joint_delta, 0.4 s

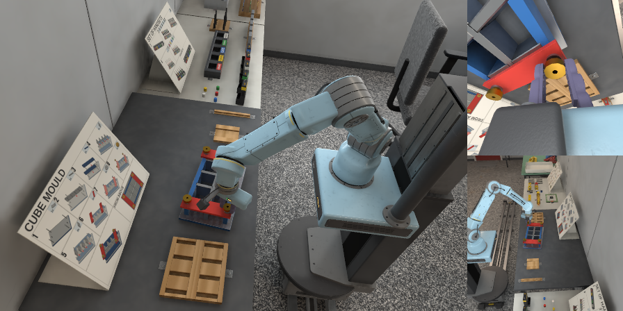R joints -51 43 -32 102 18 51 106, 511 254 96, 0 0 -100, -89 46 0, 25. Torso joints 515. Base. Camera 511 857 928, -1 -70 -71, -99 -8 10

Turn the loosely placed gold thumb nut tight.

R413538367522610547838475 B500500500
